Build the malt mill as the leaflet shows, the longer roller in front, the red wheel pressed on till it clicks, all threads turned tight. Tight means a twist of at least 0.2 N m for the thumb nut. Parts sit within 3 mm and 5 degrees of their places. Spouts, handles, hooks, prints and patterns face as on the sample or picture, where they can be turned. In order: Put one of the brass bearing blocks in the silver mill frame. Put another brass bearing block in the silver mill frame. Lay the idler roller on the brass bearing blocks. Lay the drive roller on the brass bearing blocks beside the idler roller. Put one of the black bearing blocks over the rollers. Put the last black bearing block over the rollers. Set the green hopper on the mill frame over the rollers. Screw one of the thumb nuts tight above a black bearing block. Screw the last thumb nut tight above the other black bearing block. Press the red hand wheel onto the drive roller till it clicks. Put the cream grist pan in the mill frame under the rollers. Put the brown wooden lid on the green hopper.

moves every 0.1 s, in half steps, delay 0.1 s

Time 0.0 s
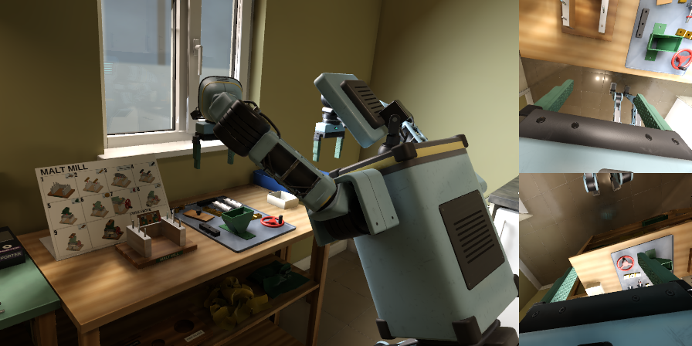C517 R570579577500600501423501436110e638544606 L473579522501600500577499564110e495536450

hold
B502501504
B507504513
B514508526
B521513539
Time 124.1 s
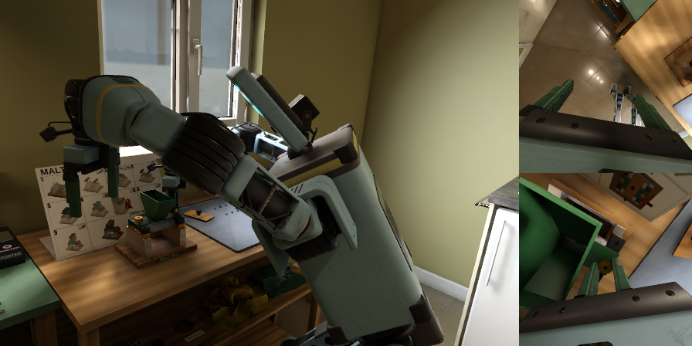C517 R438626548500600500518500598024e496568598 L422578430500600501524499597110e483536384

R498500502498608500500e502482496
R498500502498608500500
R498500502500608500500
R498500502500608500500
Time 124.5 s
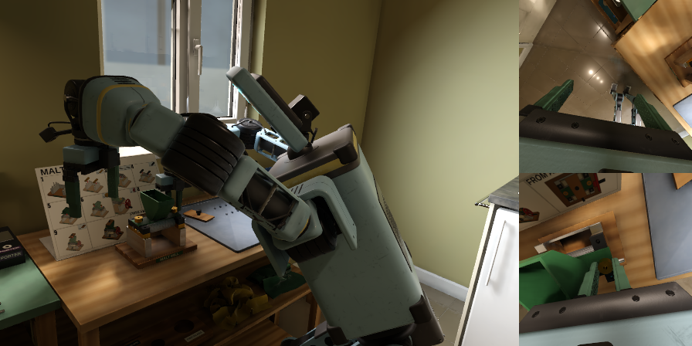C517 R438626548500600500584500554024e497565597 L422579429501600501524499597110e483536384

R498500502500608500500
R498498502500608500500
R498498502500608500500
R498498502500584500500e502484494
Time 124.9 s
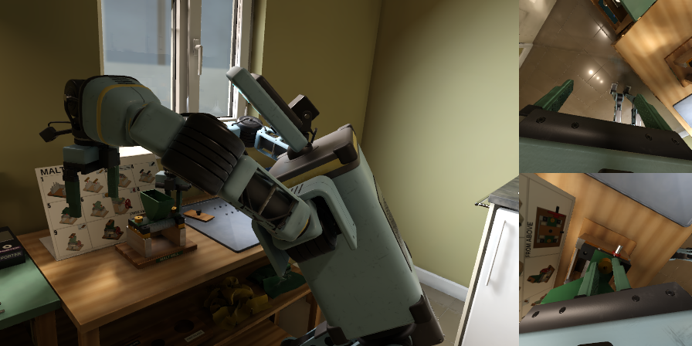C517 R438626548500600500597500475024e497563596 L422579430501600501524499597110e483536384

R498498502500540500500
hold
hold
hold
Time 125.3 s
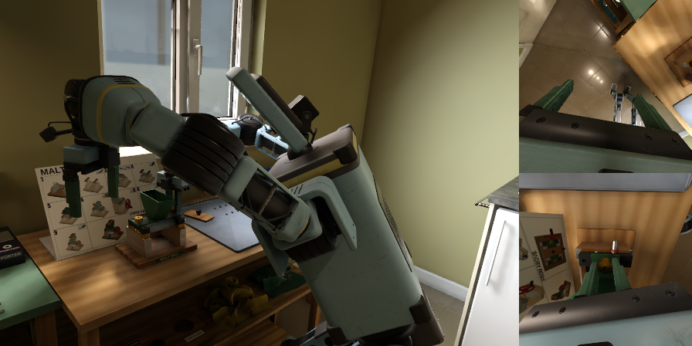C517 R438626548500600500586500449024e497561595 L422579430501600501524499597110e483536384

R500498502500454500510
R500498502500410500508
R500500502500394500500
R500502500500394500500
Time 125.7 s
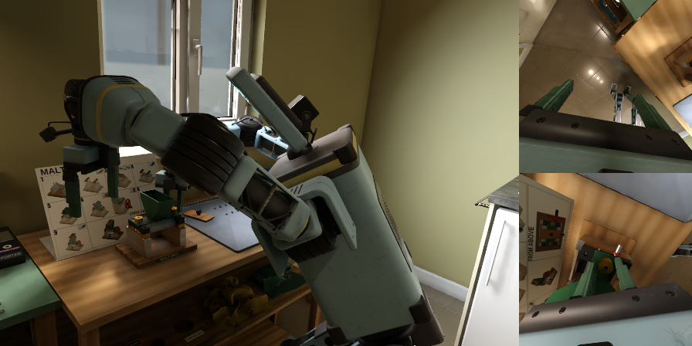C517 R438626548500600500600500490032e497562596 L422579430501600501524499597110e483536384

R500500500500394500500e498508502
R500500500500392500500
R500500500500394500500
R500502500500394500500
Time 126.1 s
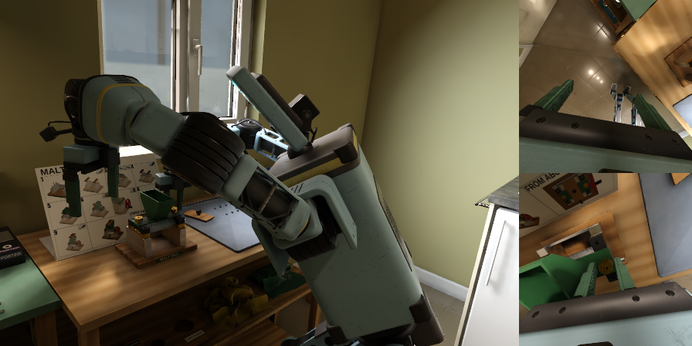C517 R438626548500600500575500566032e496565597 L422579430500600501524499597110e483536384

R500500500500394502500
R500500500500394502500
R500500500500392500500e500508502
R500502500500394500500
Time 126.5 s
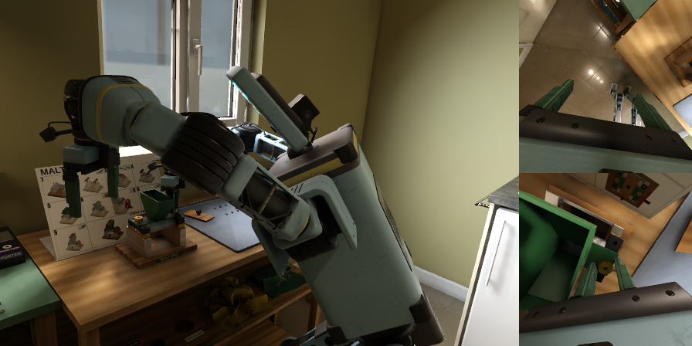C517 R437626548500600500504500600032e496568598 L422579430501600501524499597110e483536384

R500500500500394500500
R500500500500394500500
R500500500500394500500e500502500
R500500500500394500500
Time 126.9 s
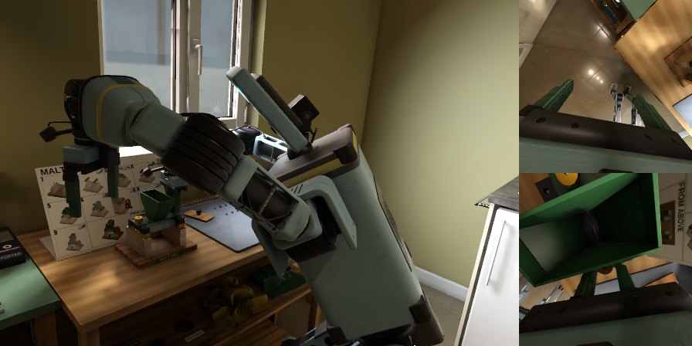C517 R437626548500600500431500572032e496571598 L422579430500600501524499597110e483536384

R500498498500392500500
R500500500500394500500
R500502500500394500500
R500500500500394500500e500506502
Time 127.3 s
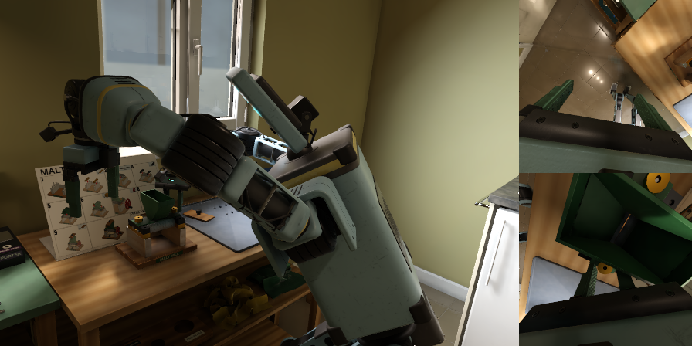C517 R438626548500600500400500499032e496572598 L422579430500600501524499597110e483536384

R500500500500392500500
R500500500500394500500
R500502500500394500500
R500500500500394500500e500500502
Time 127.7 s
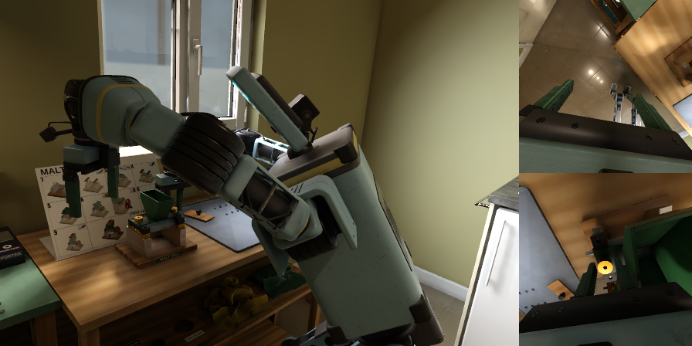C517 R437626548500600500432500427032e495574598 L422579430501600501524499597110e483536384

R500500500500394500500
R500498500500400500500
R500498500500438500500
R500502500500486500492
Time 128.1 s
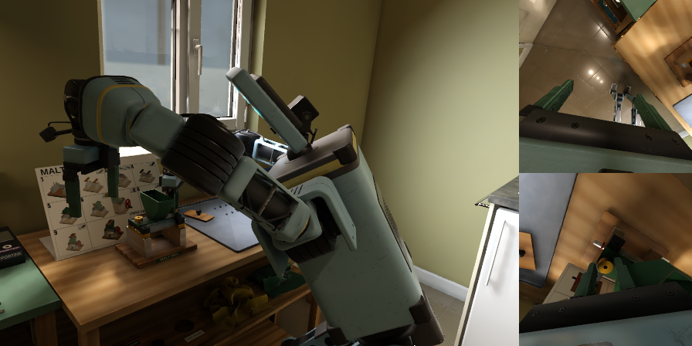C517 R437626548500600500500500400032e495575599 L422578430501600501524499597110e483536384

R500502500500542500500
R500500500500586500500
R500500500500604500492e502488500
R500500500500606500500
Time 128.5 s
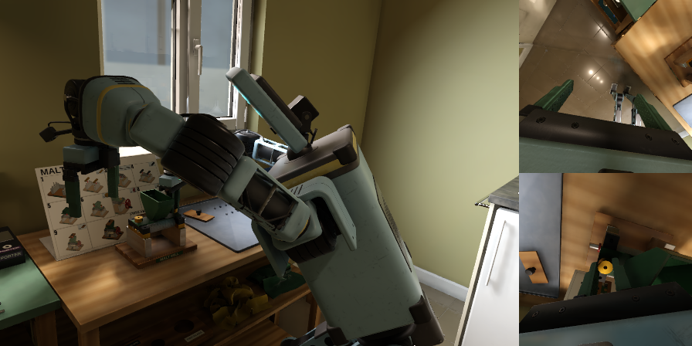C517 R437626548500600500461500408024e495575599 L422579430501600501524499597110e483536384

R500500500500606500492
R500500500500606500500
R500500500500606500500
R500500500498606500500e500490498
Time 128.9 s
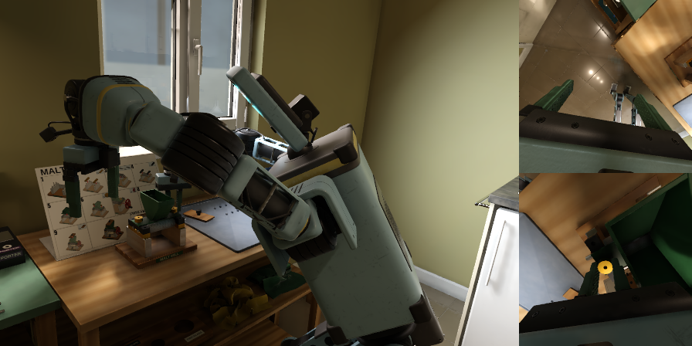C517 R438626548500600501406500465023e496573598 L422579430501600501524499597110e483536384

R500500500498608500500
R500500500500608500500
R498500500500606500500
R498498500500606500500e498486494
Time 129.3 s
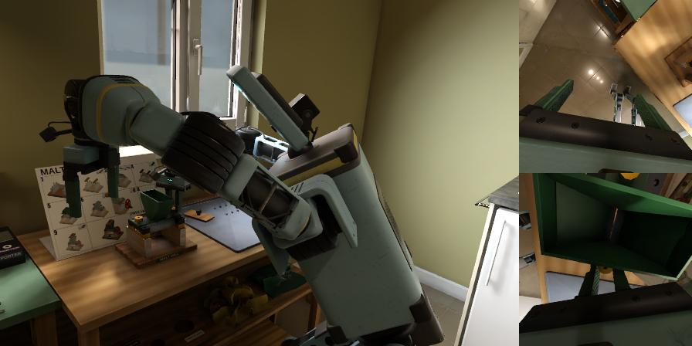C517 R438626548500600500410500544023e496572598 L422579430501600501524499597110e483535383

R498498500500606500500
R498498500500606500500
R498498500500608500500
R498498500500608500500e500488496
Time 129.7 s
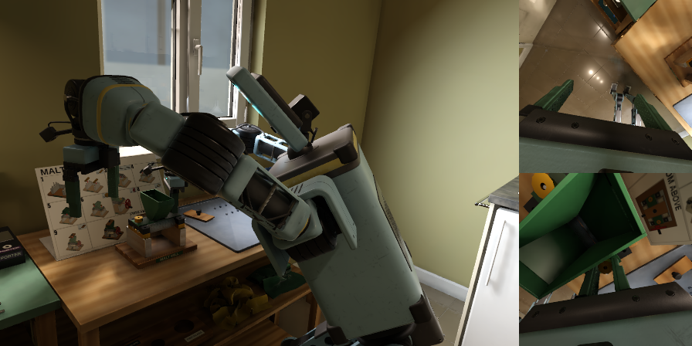C517 R438626548500600500470500595023e496570598 L422579430500600501524499597110e483536384

R498498500500608500500
R498498500500606500500
R498498502500606500500e502484496
R498498502500608500500
